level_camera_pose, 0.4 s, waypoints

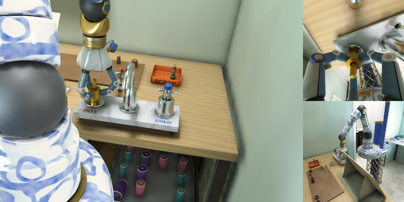R -119 447 744, -1 100 1, 55 1 -84, 28, tips 0 -22 131, 20 10 131, -18 11 132. Base. Camera 1372, 5 52 85, 100 -10 0
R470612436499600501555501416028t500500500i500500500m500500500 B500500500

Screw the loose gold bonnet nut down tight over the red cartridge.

R470612436499600500477500403027t500499500i500501500m499500500 B501500500
